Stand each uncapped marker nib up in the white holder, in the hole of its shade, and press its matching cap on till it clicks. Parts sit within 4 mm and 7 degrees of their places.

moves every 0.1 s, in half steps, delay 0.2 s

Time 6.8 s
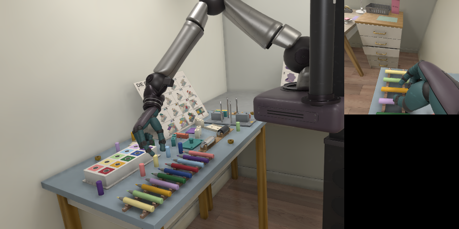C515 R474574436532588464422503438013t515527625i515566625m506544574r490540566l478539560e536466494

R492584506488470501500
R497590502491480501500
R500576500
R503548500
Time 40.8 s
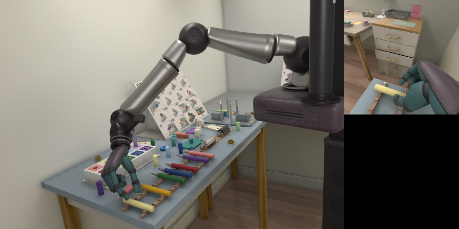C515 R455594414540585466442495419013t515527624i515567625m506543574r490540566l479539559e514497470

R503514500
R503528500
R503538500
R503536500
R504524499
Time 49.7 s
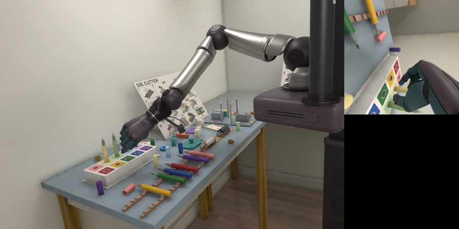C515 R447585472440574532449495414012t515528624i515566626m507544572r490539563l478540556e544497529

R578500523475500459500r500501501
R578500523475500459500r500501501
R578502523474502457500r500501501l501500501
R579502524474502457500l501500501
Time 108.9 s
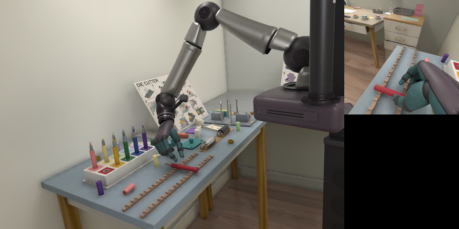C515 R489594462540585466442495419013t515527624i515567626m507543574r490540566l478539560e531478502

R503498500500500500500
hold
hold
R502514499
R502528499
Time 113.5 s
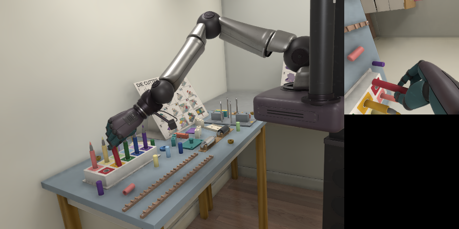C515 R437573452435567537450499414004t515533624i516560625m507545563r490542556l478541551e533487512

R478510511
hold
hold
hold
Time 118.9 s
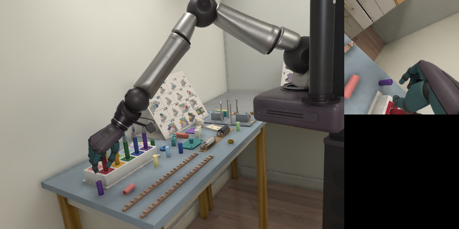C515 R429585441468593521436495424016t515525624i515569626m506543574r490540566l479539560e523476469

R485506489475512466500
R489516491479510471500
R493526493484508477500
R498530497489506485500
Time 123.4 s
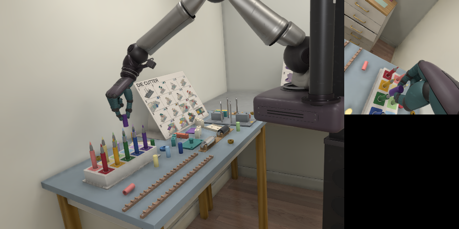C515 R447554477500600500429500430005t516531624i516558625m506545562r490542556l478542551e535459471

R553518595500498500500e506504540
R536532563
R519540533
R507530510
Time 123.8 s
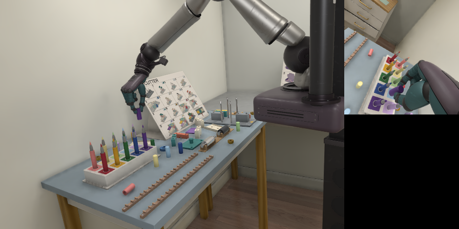C515 R457555496500600500429500429005t516531624i516558625m506545562r490542556l478542551e539457479

R503516500502500499500
hold
hold
hold
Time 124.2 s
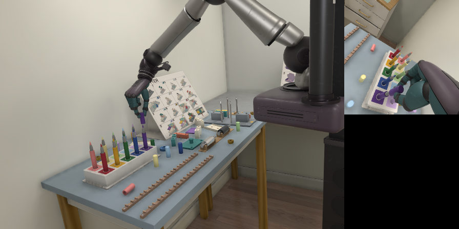C515 R458560498500600500430500429005t516531624i516558625m506545562r490542556l478542551e537459482

R502504499498500504500t502518494i503482493m500500501r499501500l501500501
R502512499496500508500t503527490i505474488
R502526499t503527489
R502538499t503527489i505474487
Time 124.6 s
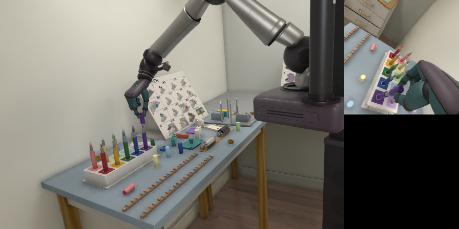C515 R458561498499600499429499429005t516532624i516558625m506545563r490542556l478542551e537459482

R503542498l500500499
R504542499i505473487m500500499
R504532499
R504526499
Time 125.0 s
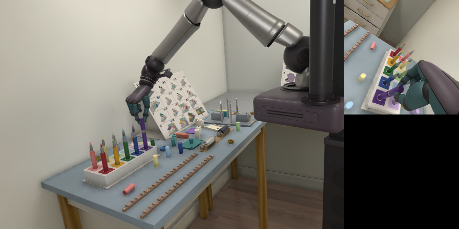C515 R457567498497600498430497429004t515533624i516558625m506545563r490543556l478542551e536462485

R503514500
hold
R503510500
hold
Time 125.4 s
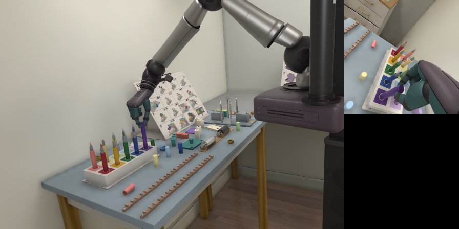C515 R457570498497600498430496429003t515533623i517558625m506545562r489543556l478542551e535464486

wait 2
R506504501t502514496i502486495
R506500501t500499500i500499500
R506498501t500498500i500502500
R504494499t500496500i500504500
R504478499t500493500i499510500m500500502r500499502l500499501
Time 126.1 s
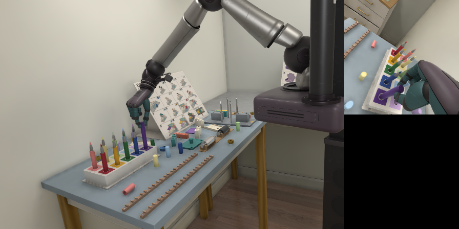C515 R457570498497600498430497429006t515531624i517559626m506545562r489543556l478542551e535464486

R504460495497502500500t500492500i499511499m500499507r500498504l501497503e509482486
R502454479492512499500t500496501i499507500m500500507r500499503l500499504
R499460461483524497500i499502500m500500506r500499506l501499503
R495474445478532496500m500500505l501500506
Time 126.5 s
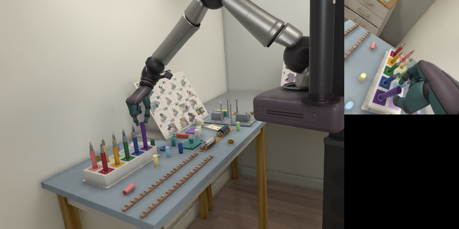C515 R457566497497600497429496430017t515524624i516569625m507544566r490541559l478540553e536462485

R494488437474538494500t500501500m500500502r500499505
R495496435472538495500m500500502
R497500434471540494500i500499500m500500502r500500502
R497504434472540495500
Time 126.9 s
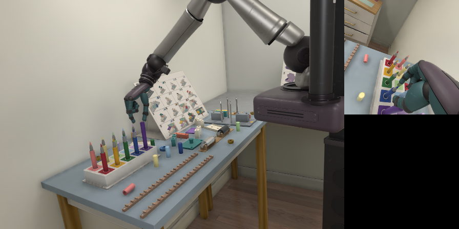C515 R456562488498599485417490445017t515524625i515569626m507544572r490540565l479539559e538458482

R497508434472540495500
R497516434472538495500e498500487
R497522434471538494500m500500501
R495532432471540494500
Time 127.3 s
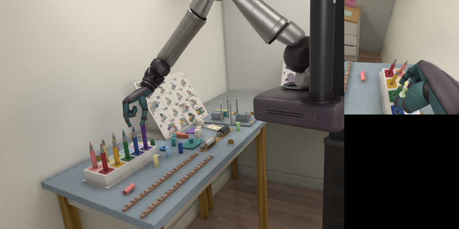C515 R455563476495595469406485468017t515525624i515569626m507544573r490541566l479540559e539457481

R495538432472540495500
R498546432474540494500
R498552432474538494500
R498562432473540493500
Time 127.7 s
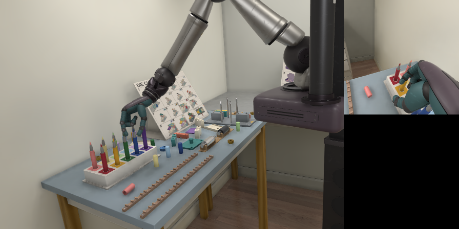C515 R453569464489589455401485493017t515525624i515569626m507544574r490541566l479540559e538458480

R498566432471540494500
R498570432472540495500
R497570434472540495500
R498572440475540496500
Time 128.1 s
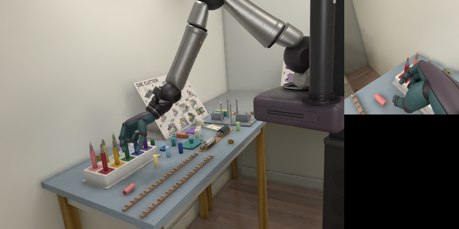C515 R452579452481581444402490518017t515525624i515569626m507544574r490541566l479540559e532464477

R500570446477536495500
R500564463480530497500
R500552480486522498500
R503534493492514499500
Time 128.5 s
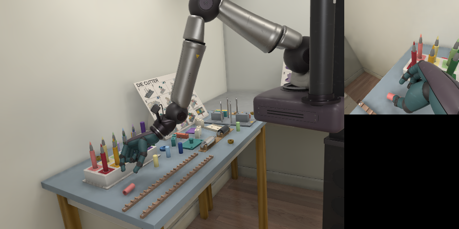C515 R451591441471573438408497540017t515525624i515569626m507544574r490541566l479540559e524473467

hold
hold
hold
R502512499
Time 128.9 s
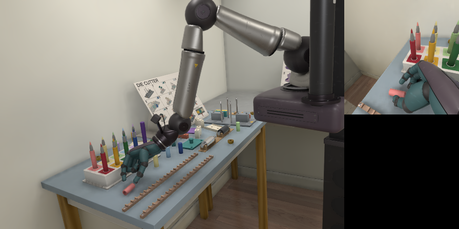C515 R450597439466570437412500547017t515525624i515569626m507544574r490541566l479540559e520479463

R502526499498498501500
R502536499
R503534500
R503522500
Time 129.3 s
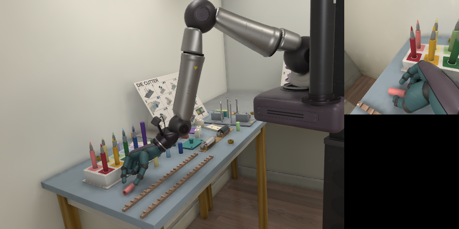C515 R450600439466569436412500547017t515525624i515569626m507544574r490541566l479540559e520481463

hold
hold
hold
Rt500505500i500494500
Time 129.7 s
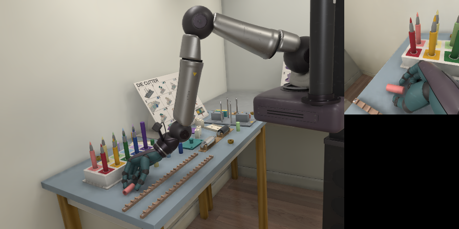C515 R450603439466569436411500546016t515525624i515569626m507544574r490541566l479540559e518486463

hold
Ri500494500
Rt499504500i500494500
Rt499504500i500494500
Ri501494500
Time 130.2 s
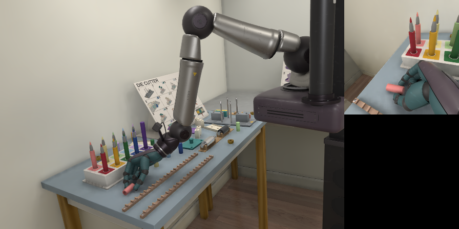C515 R450603439467569436411500546009t516529624i515563626m507544574r490541566l479540559e518486463

Rt500501499i501497499
Rt500505499i501494498m500500499r500500499
Rt500510497i501490496m500500497r500500497l500500497
Rt500507498i501493498
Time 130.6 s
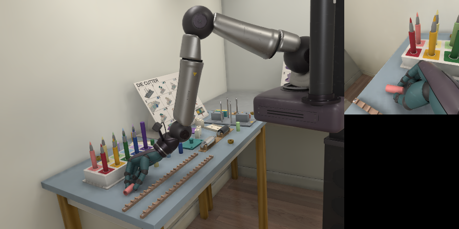C515 R450603439467569436411500547006t516530625i516559626m507544574r490541566l479540559e518486463

R502496499503500500500t500506499i501495499m500500497r500500497
R502482499507498500500m500500497r500500497l501500498
R500462497515498497500t500505499m500500497l501501498
R499436496524496492500m500500497r500501498e538432440
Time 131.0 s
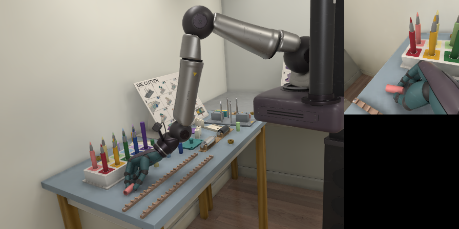C515 R450603439467570437411500546005t516531624i516559626m507544571r490540562l478540557e518486463

R501416494535494490500e557414412
R501402494541492488500e574408400
R501394494545492487500t501506498i501493498m500500499r500501499l500500499e583412403
R495394496545492487500t501508498i501492497m500500498r500501498l500500498e583426416
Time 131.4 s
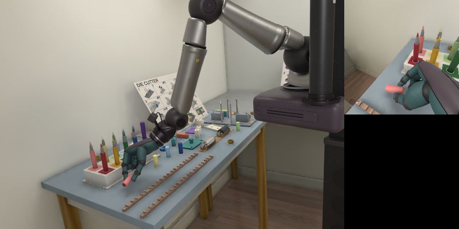C515 R450593439472580447410497544005t516531625i516559626m507544568r490541560l479541555e523476455

R490400500545492487500t501509498i501491497m500500497e575440436
R482412506545492487500t500510497i501490496r500501497l500501498e558456461
R474424511547492486500t501511497m500500497e537468490
R464436518547492486500t500508498i501493498m500501498e516478518
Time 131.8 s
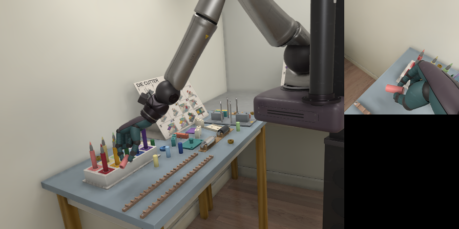C515 R449577439481593468408494538005t516531624i516558626m507544566r490542558l479541553e536462440

R456442524547492486500t501505499i501496499m499500500
R453446527545492487500m500500502r500500501l501499501
R454450525545492487500t500505499r500499502
R456458524545492487500i500494498m500500502
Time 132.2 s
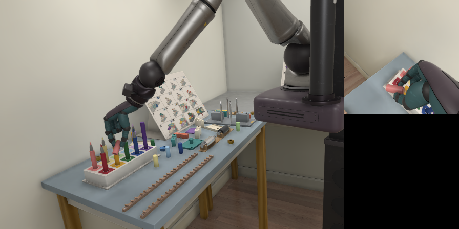C515 R443566443490599494405493531005t516532624i516559626m506545564r490543557l478542552e541457441

R456464524547492486500
R456470524547492486500
R455476523545492487500t501506498l500500501e466544480
R456484524545492487500t501505498e464552474
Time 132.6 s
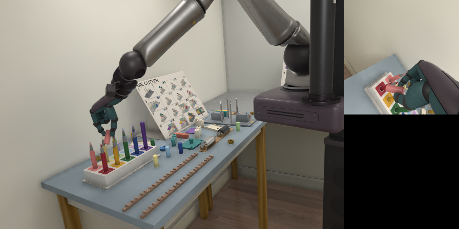C515 R436559449498598520403493525006t515531625i516559626m506544566r490542559l479541553e538459445

R456488524545492487500t501506498
R458492523545492487500t500507498i501493498
R456496524545492487500t500508498i501492497m500500499r500501499l500500499
R453506527543492488500t501509498i502491497m500500498r500501498l500501498
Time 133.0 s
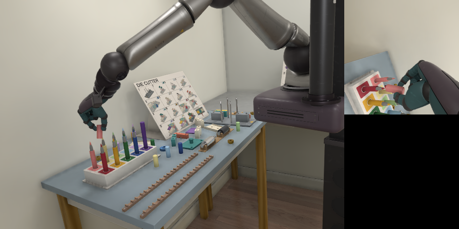C515 R428556454505589545402496519005t516531624i516559626m506544566r490542559l479541554e532467442

R454516528539492489500t501508498i501492498m500500497
R458526528527494493500t501509498i501492498r499501498
R468530523t500505499i500495499m500500499
R482522516m500500501r500500501l501500501
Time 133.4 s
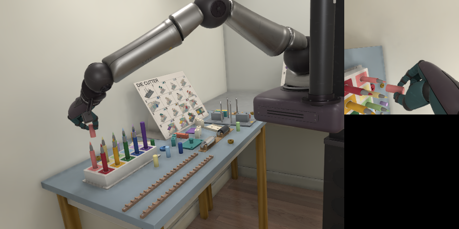C515 R420557459509575566401500513005t516532624i516559626m507545564r490543557l478541552e524479439

R493512507501500502500m500500502r500499502l501499501
R501502502m500500503l501499502
hold
hold
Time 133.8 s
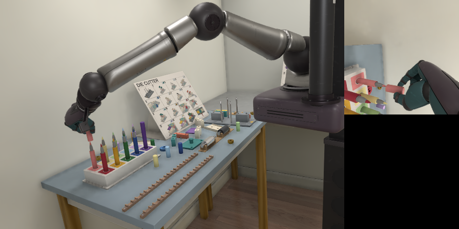C515 R416561462509572569401500513005t516531624i516559626m507544565r490542558l479541553e520487440

R503502500498500504500t501509498i502491497
R503508500497500507500t501512496i502487495m500500499r500500499l500500499
R502522499t501513496m500500498r500501498l500501498
R502536499t501514496i502487495m500500497e495524489
R502542499i502487496r500501498e493530490
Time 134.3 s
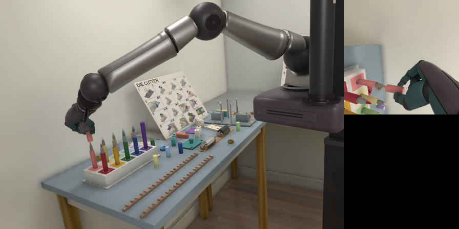C515 R416562462508573568401498513005t516532624i516558626m507545566r490542559l479541553e521487440

R503540500e491530491
R503532500e494526495
R504526499
R504516499
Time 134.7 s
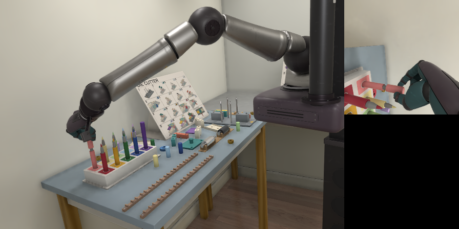C515 R416568462507573568401497513004t516532624i516559626m507545564r490543557l478542552e520491438

Rt502514496i503484494m500501499l500500499
Rt503517495i503482493
Rt504519493i504479491
Rt504522492i504477490
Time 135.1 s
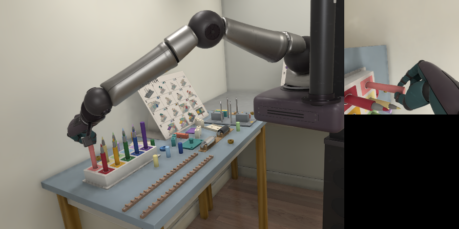C515 R416571462506573568401497513004t514533624i516559626m507545563r490543556l478542551e519492438

Rt505525490i505475488
Rt505527489i504472487
Re495504513
Ri505473487
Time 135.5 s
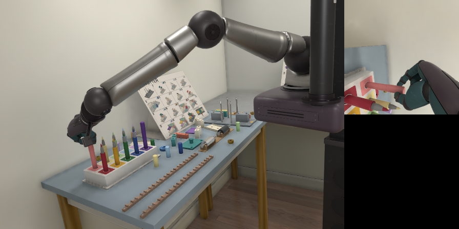C515 R415571462506573568401496513004t515533624i518558626m507546563r490543556l478542551e519493438

R504506502t504518494i503481493e491502526
R504500502t501504499i501495499e492500523
R504496502t500498500i500501500e495498521
R504496502t500496500i500503499
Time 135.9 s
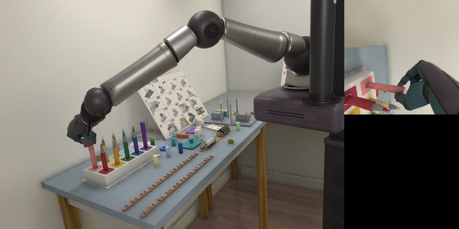C515 R416571462506573568401497513004t514533624i516558626m507545563r490543556l478541551e519492440

R504490502t500494500i499507499m500500501r500500501l500500501
R506472501t501491500i499510499m500498504r500498503l500499503
R510452503498498501500t501495500m500498508r500497504l501497504
R526436506498488504500t501498500i500504500m500499504r500499505l500499504
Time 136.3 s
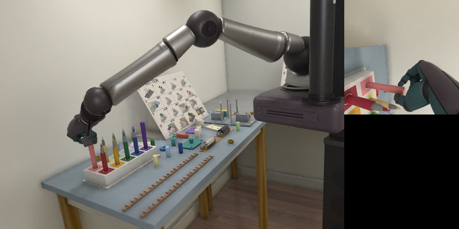C515 R416571462507573568401497513010t514529624i516562625m507546563r490543556l478542551e518491442

R545434512497478507500m500498504r500499503l501499502
R569452517494466509500i500499500m500499504r500500502l501500502
R585474523489460505500r500500502l501500502e574386504
R592494525483458500500i500499500r500500502l500500502
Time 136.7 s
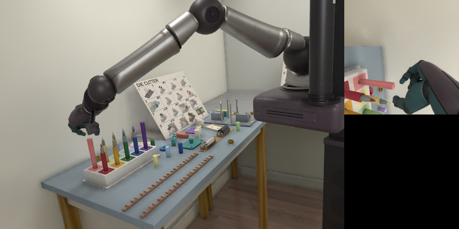C515 R418562463501574568400495507017t515524624i515570625m507543569r490541561l478540555e523480444

R590504526477460495500m499501502r500500502l500500502
R587510529473464490500r500500502l500500502
R584514528469468485500r500500502
R583518526467470482500m500501501l500500502
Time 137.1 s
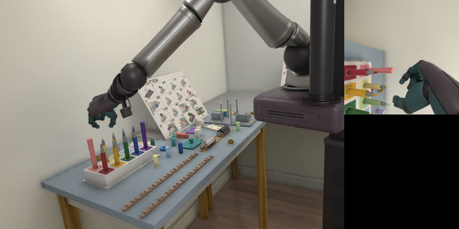C515 R431559467484579560402493484016t515524624i515569625m507542573r490541564l478539557e535462445

R579522524466472480500
R579526524465474478500
R577532526465474478500
R579538527465476476500l501500500
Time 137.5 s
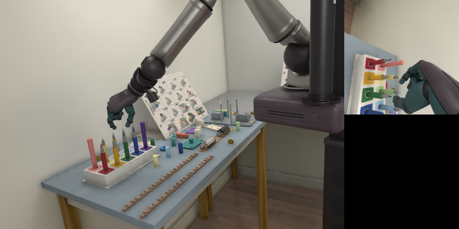C515 R445562470483590541406497467017t515524624i515569625m506543574r490541566l478539560e542453453

R576542527464478477500
R573550526464480477500
R566564524466480480500
R551584520472484485500e450548553
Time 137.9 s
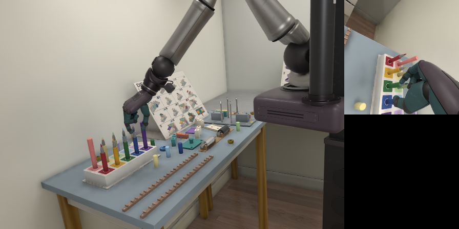C515 R458568474490598520411500454017t515524624i515569625m506543574r490541566l479539560e543452462

R534594513480490490500
R518586504
R508564501
R504536499
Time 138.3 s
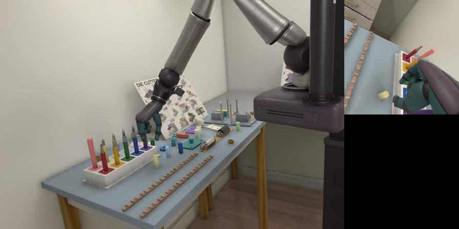C515 R467582476499600502416500445017t515524624i515569625m506543574r490541566l479539560e536459471

R503514500
hold
R503498500
hold
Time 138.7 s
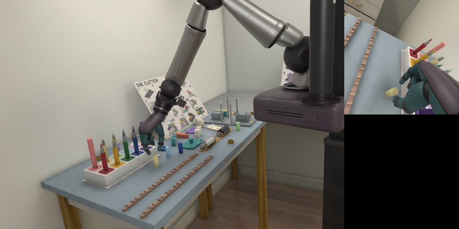C515 R468590476500600500417500445017t515524624i515569625m506543574r490541566l479539560e531464475

hold
R503508500
R503522500
R503534500
R502536499
R502526499
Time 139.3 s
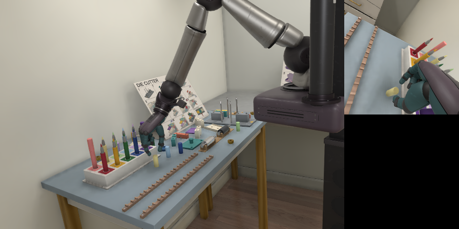C515 R468592477500600500417500445017t515524624i515569625m506543574r490541566l479539560e531465475

hold
hold
hold
Rt500502500i500499500
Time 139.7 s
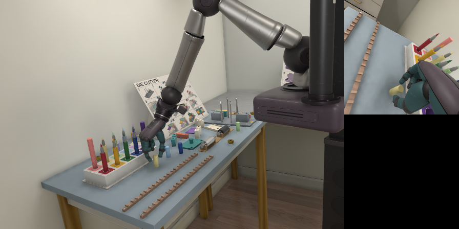C515 R468597477500600500417500445017t515524624i515569625m506543574r490541566l479539560e528468477

Rt500504500i500496500
hold
Rt500504500i500496500
Rt500503500i500496500
Rt500503500i500496500
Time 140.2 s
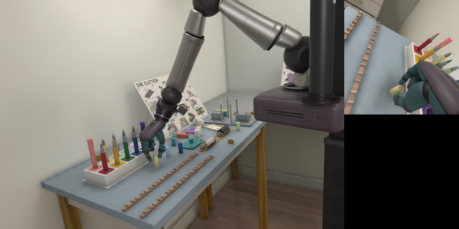C515 R468597477500600500417500445012t515528624i515566625m506543574r490541566l479539560e528468477

Rt500503500i500496500
Rt500503500i500496500
Rt500503500i500496500
Rt500499500i500499500
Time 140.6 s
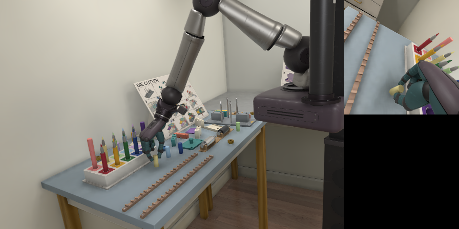C515 R468597477500600500417500445007t515531624i515562625m506544574r490541566l479539560e528468477

Rt501504499i501496499m500500499l500500499
Rt501509497i502492497m500500497r500500497l500500497
Rt501512496i502490496
R503486500m500500497r500500497
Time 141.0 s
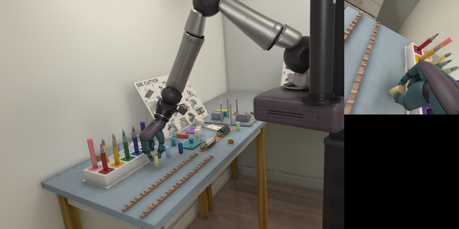C515 R468597477500600500417500445006t515532624i516560625m506544574r490541566l479539559e528468477

R503466500t500510497i501490497m500500497r500500497l501501498
R503434500m500500497l501501498e528458477
R502408499500502500500i501489497m500500497r500500497l501501498e542444470
R493388497m500500497r500500497l500500498e552438463
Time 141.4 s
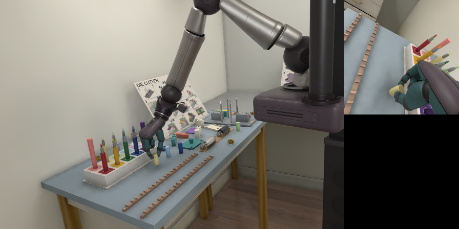C515 R468594477500600500417500445004t515533623i516560625m506544570r490541562l479540556e529467477

R483378497500504500500e552442460
R462380498t501510498m500500497r500501497l500500498e540456459
R440390496500504500500e522476462
R417406494m500500497l500501498e500500466
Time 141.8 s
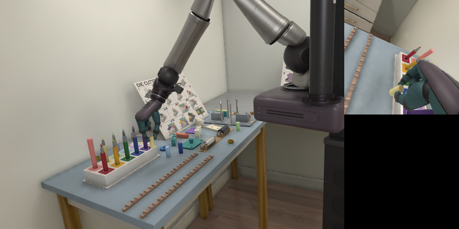C515 R466575476500600500416500446004t515533624i516560625m506544567r490540559l479540554e537457471

R400424491500504500500e478520469
R385444491500504500500m500501498r499501499e458542476
R378466492500504500500e443560482
R383488491500504500500
